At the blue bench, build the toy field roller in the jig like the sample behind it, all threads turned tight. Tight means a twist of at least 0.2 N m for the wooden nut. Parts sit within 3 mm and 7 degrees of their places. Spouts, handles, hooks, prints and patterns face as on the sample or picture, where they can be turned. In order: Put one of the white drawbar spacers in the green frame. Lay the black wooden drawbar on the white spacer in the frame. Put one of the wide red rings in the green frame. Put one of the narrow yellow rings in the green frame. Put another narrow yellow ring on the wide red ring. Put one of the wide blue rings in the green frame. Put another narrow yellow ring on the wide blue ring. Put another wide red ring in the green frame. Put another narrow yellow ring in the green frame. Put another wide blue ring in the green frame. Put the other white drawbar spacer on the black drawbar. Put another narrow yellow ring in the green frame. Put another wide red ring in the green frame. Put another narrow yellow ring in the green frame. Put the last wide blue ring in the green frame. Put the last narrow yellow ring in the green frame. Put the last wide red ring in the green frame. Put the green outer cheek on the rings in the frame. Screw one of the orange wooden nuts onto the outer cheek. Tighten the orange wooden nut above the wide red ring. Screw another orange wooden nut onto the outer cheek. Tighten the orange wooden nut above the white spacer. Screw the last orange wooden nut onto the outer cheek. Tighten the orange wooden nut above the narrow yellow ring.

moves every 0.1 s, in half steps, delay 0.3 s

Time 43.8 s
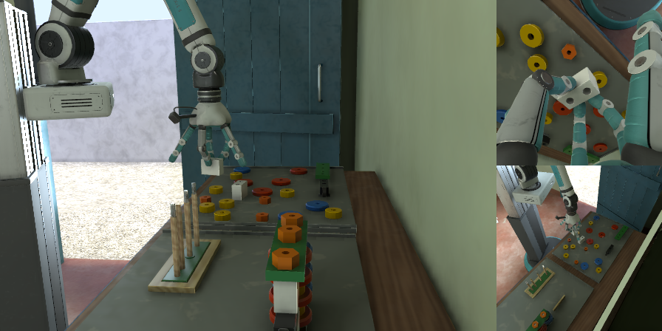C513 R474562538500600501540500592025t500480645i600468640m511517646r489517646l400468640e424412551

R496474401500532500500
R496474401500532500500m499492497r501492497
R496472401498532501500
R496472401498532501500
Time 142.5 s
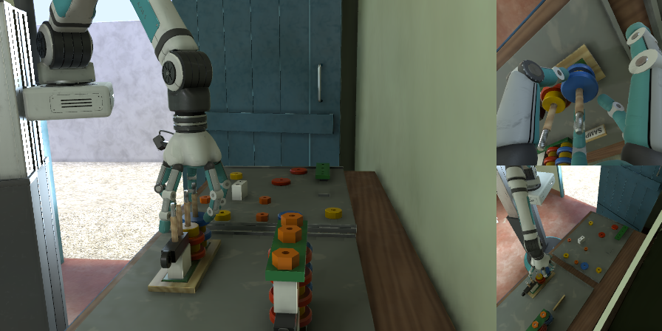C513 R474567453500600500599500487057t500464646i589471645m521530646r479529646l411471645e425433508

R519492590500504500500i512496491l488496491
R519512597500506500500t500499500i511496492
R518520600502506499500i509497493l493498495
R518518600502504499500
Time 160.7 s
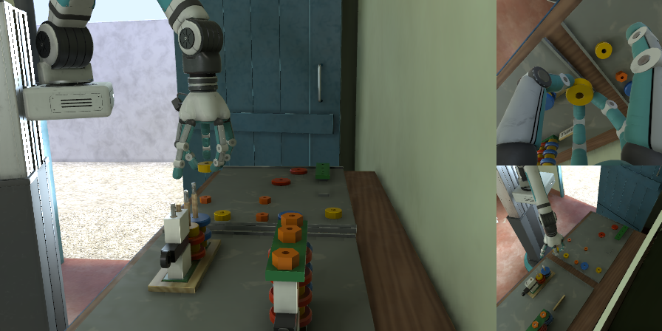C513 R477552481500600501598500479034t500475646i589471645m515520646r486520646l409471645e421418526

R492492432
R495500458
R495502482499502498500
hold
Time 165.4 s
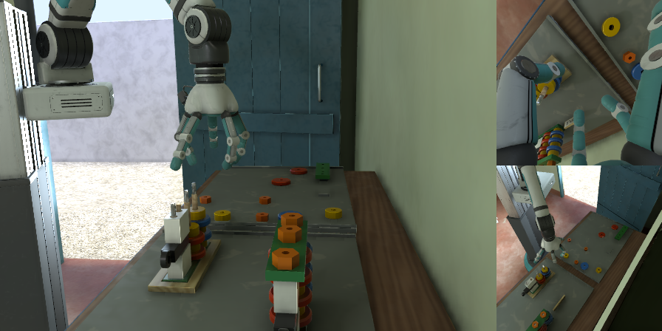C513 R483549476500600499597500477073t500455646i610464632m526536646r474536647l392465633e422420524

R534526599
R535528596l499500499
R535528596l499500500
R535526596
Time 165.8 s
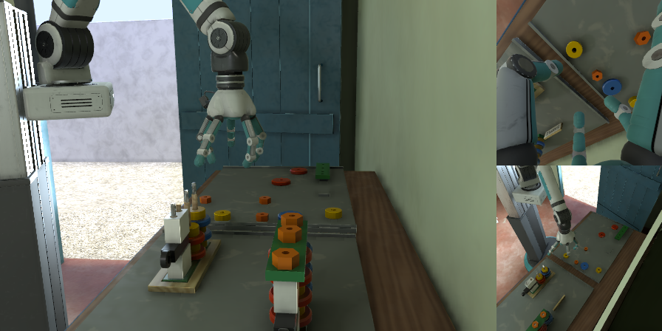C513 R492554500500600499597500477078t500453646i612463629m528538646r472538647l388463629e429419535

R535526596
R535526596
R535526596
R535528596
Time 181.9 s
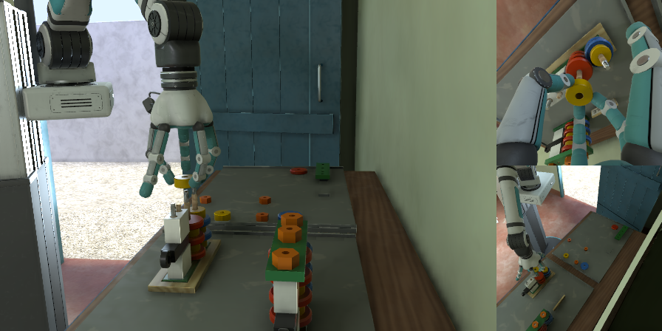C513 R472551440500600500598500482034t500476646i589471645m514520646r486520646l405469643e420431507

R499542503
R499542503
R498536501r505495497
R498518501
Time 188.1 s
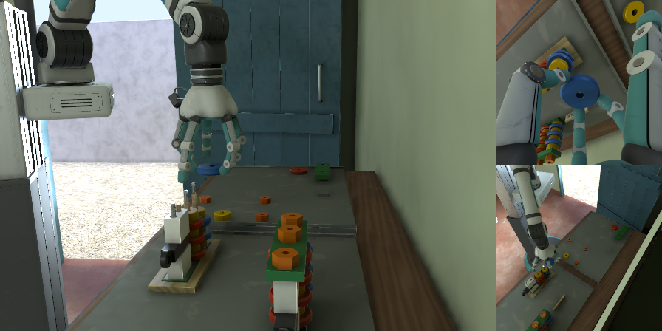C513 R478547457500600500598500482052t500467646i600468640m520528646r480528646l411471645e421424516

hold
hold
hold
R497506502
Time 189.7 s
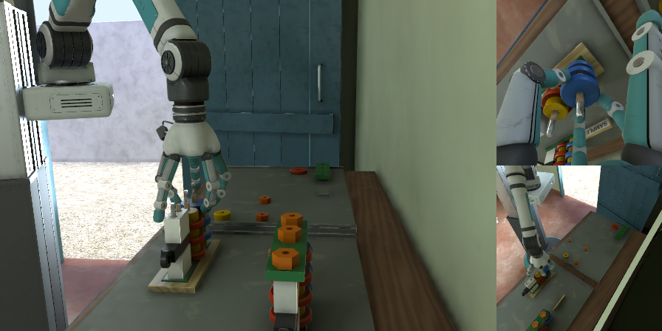C513 R474564453500600500597500477052t500467646i600468640m521528646r481528646l411471645e424432509

R498498501t500502499m499498499r501499499
Rt500499500m500501500r500501500
R498496501r500501500
R498480501t500499500m500501500r499501500
R498460504t500499500m501501500
R499434510t500497500m502503500r498502500
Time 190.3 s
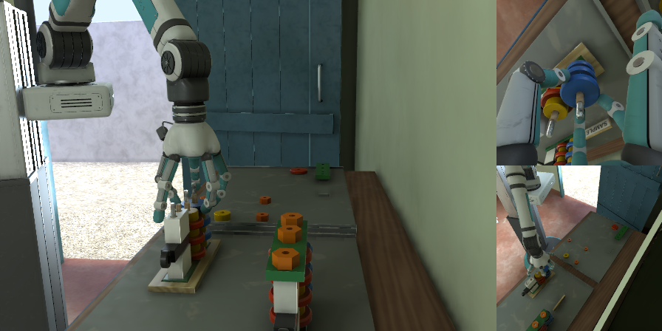C513 R474564453500600500597500477054t500466646i600468640m521529646r480529646l411471645e424432509

R502422522500498500500t500494500i504499497m503504500r497504500l492498496
R509442551500492500500i509497493r497504500l487496492
R515474583500486500500l487496492
R519500597500484500500i505498496l487496491
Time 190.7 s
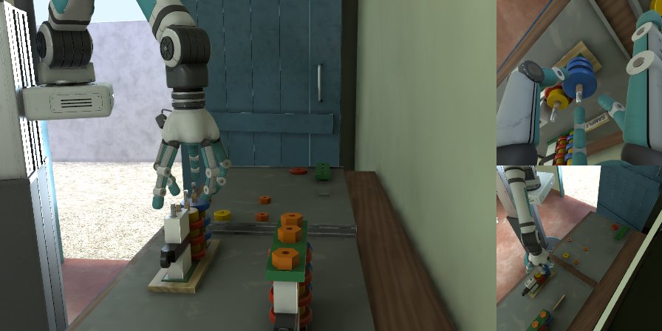C513 R474553454500600499597500477059t500464646i600467640m523531646r479530646l410471645e421425514

R519518597503484501500i504499496l490497493
R517536591503486501500t500499500i504499496l492497494
R516550585500486500500l495498495
R512564575500486500500i504499496
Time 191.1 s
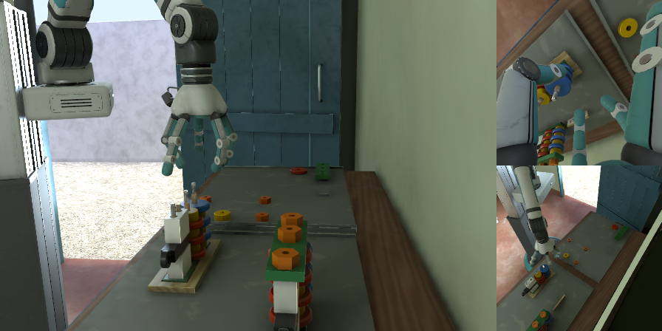C513 R477549472500600499599500487066t500459646i607465634m524534646r476534646l394466635e421419524

R511572566502488499500
R509576556502492499500
R506576543500494500500l498499498
R502560529500496500500
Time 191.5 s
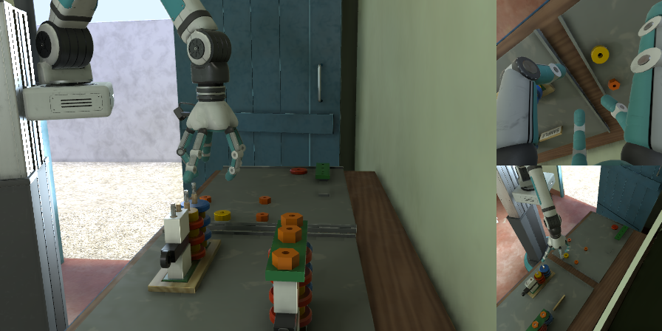C513 R481560488499600500600501497067t500458646i607465635m524534646r476534646l390464632e426420527

R501540516
R499518506501498497500
Rl496499496
hold
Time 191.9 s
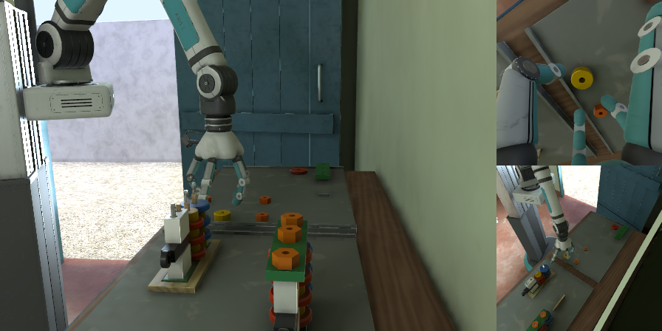C513 R483577498499600500600501502067t500458646i607466635m524534646r476534646l392465633e436429527

Rl497499498
R498500501t500501500i506498494m499499500r500499500l496499496
R498506501t500504500m497496500r502496500l496499496
R497512499t500508500m495493500r505493500
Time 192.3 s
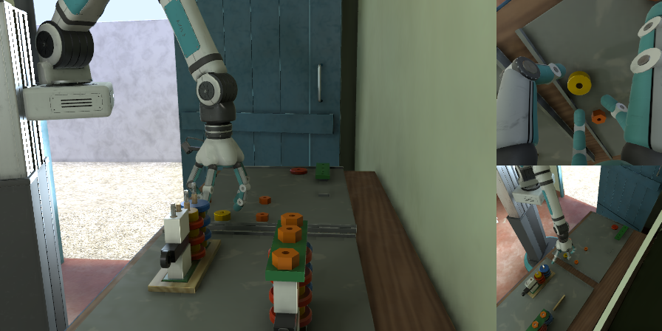C513 R483579498500600500600500503067t500458646i607466635m524534646r476534646l392465633e436429526

R497516499t500510500m494492500r506491500
R498514501t500511500m493491500r507491500
R498512501t500511500m493491500r507490500
R498510501t500501500m499499500r501499500
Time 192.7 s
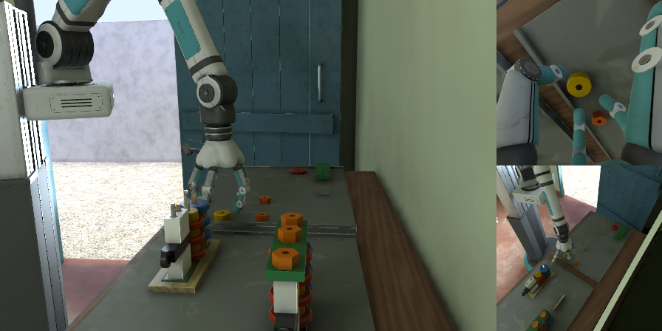C513 R483580498500600500600500503059t500462646i608465634m522530646r478530646l388464630e437431526

R498508501t500504498i503499497m497496498r503496498l502501502
R498504501t500502499i505498496m499498499r501498499l500499500
Rt500505499i503499497m497496499r503496499l502500502
R497500499t500507498i499500500m496494498r504494498l506502505
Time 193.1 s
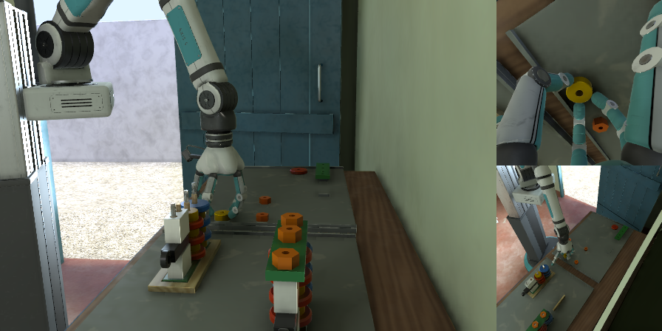C513 R483583499500600500600500503037t500474646i608465633m515522647r485521647l387464629e438433525

Rt500508497i494502505r505494497l506502505
Ri494502505m496494497l506502505
Ri494502505r504494497l506502505
R498496501i494502505l506502505
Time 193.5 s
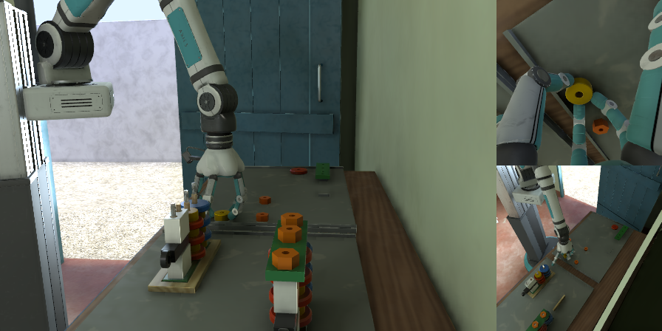C513 R483584499500600500600500503034t500475646i610464632m515520646r486520646l390464631e439433525

R497478499i494502504l506502504
R496456498i494502504l506502504
R493430485500502500500
R492410472500504500500i496501503l505502503
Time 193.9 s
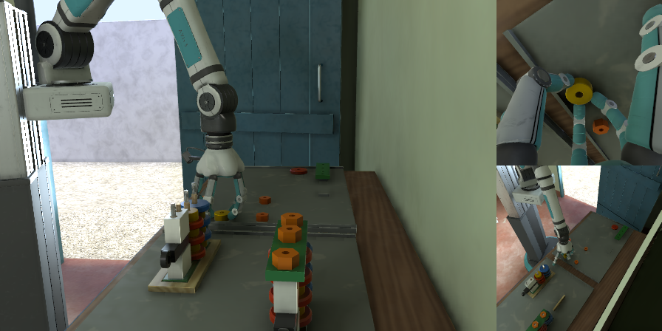C513 R483584499500600500600500503034t500475646i602467638m515520646r486520646l398467638e438432525

R489406457500506500500
R488410444500508500500i498501501l504501502
R486418433500510500500i503499498l503501502
R484428423501510502500
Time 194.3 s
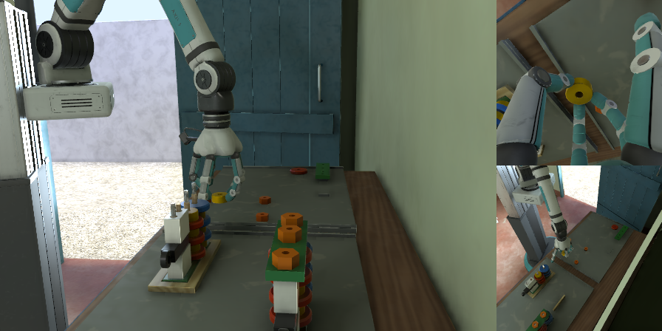C513 R482570495500600500600500501034t500475646i597468641m515520646r486520646l403468642e431425527

R481444410499512503500i501500499l502501501
R479462404498512501500i501500499l501500500
R480478401500512500500i499500500
R481492406500512500500i498501501l501500500
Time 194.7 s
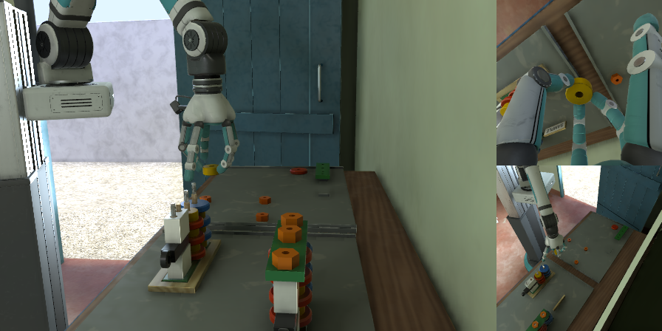C513 R479550478500600501600500493034t500475646i599468641m515520646r486520646l407470644e421418524

R484504430497510499500i496501502l502501501
R490510459497506499500i496501502
R494506483i496501502m495495497l502501501
R498500497500502500500
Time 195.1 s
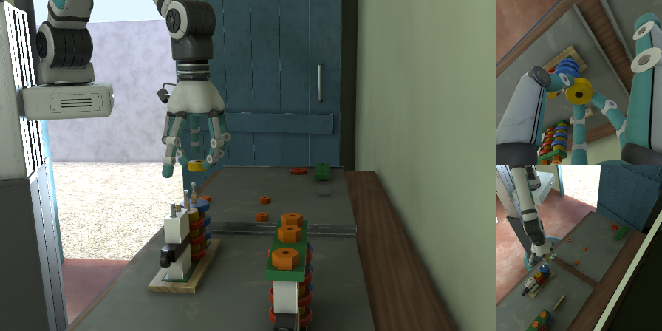C513 R475547459500600501599500485034t500475646i597469641m515520646r486520646l409470644e420422517

Ri497501502
hold
R498500501
R499508503
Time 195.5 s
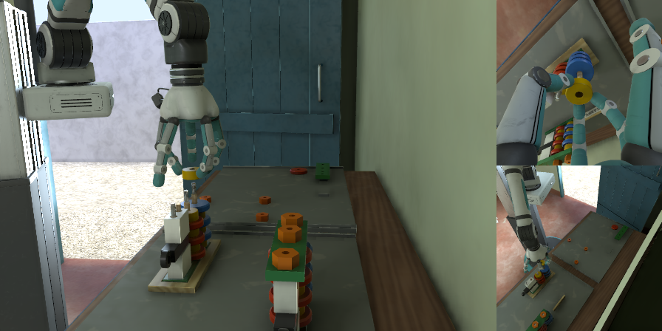C513 R474548453500600500598500482033t500475646i592470644m514520646r486520646l411471645e420424514

R499514503t500508497i501500499m496494498
R499518503
R499522503
R498528501i498500500
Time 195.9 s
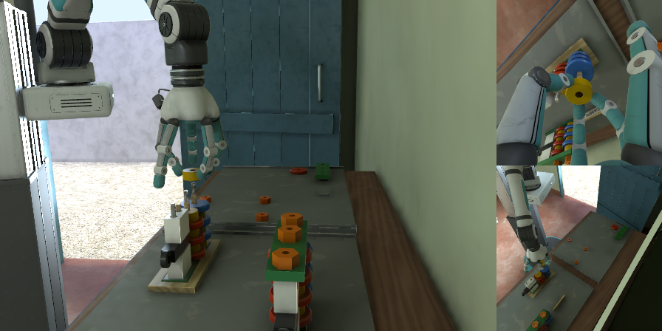C513 R474550453500600500598500482033t500475646i591470645m514520646r486520646l411471645e421425513

R498530501
R498528501
R498524504
R498514504
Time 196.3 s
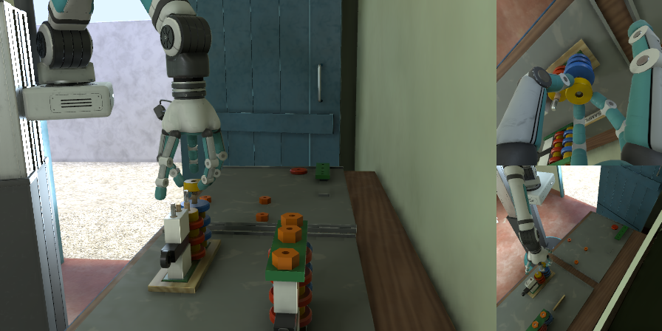C513 R474555453500600500598500482033t500475646i591471644m514520647r486520646l411471645e422428512

hold
R498498501
hold
Rt500506497m497496497r503496498
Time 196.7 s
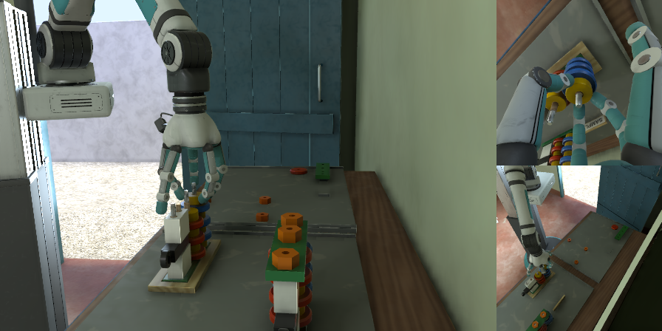C513 R474560453500600500598500482033t500475646i589471645m514520647r486520646l411471645e423430510

Rt500502499m499499499r501499499
R498500501t500499500m500501500r500501500
hold
R498496501t500499500m501501500r499500500
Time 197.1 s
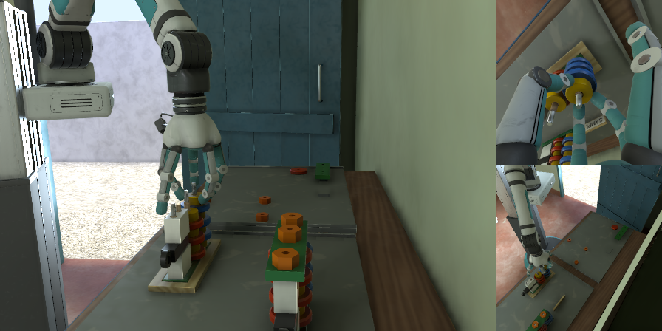C513 R474560453500600500598500482034t500475646i589471645m514520646r486520646l411471645e423430510

R498478501t500499500r499501500
R499456506500498500500t500497500i502500499m502503500r498503500l498500499
R507440526500492500500t500493500i509497496m504505500r496505500l491497495
R519438552500484500500t500491500i515495491m506508500r494508500l485495491
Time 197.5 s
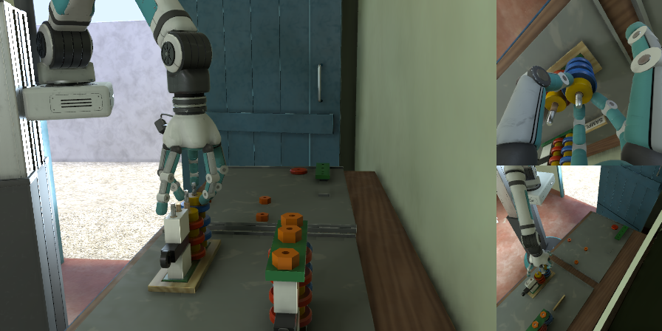C513 R474560453500600500598500482037t500473646i589471645m515522647r485521646l411471645e423430510

R530462578500476500500t500489500i513496492m507509500r493509500l485495490
R537488595500472500500t500489500i512496491m507510500r493510500l486495490
R541502602500470500500t500489500i509497493m507509500r493510500l490497492
R541506602500470500500t500493500i507498495
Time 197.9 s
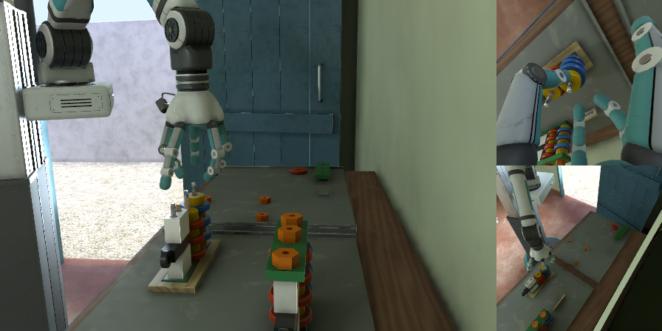C513 R477548460500600500600500490052t500465646i599467639m520528646r480527646l400468639e421422519

R539510603500470500500i505499496l498499498
R538512601502468499500
R537514600502468499500i501500499l496499496
R537518600502470499500
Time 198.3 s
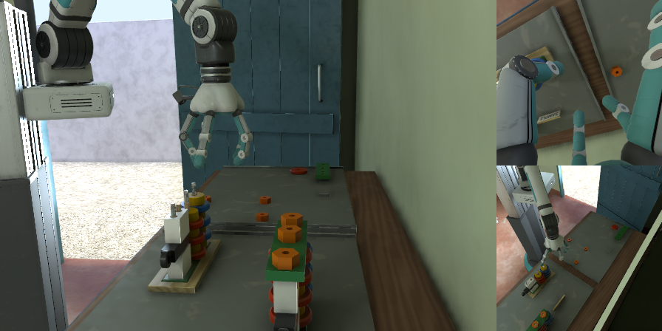C513 R486549483500600499599500513077t500453647i611464631m527537646r473537646l391465632e425419529

R539520599500470500500i502499498
R539522599500470500500i503499497l497499497
R537522600502470499500
R537520600502470499500
